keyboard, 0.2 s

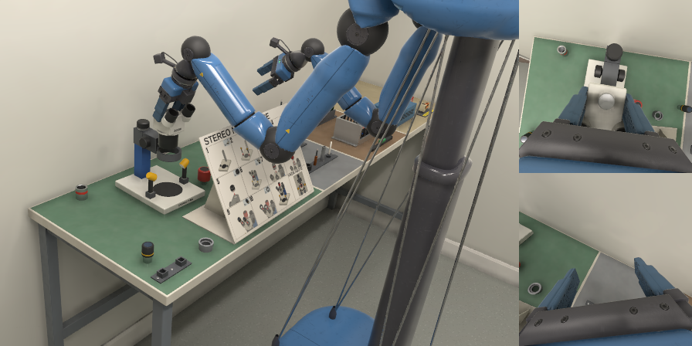R 67 579 1818, -69 64 34, 10 -38 92, 94. L -196 587 1457, -34 91 26, 62 1 78, 58. Base. Camera 857, 5 46 89, 99 -11 0

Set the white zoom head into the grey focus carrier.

L> d3 f8 w7 x10
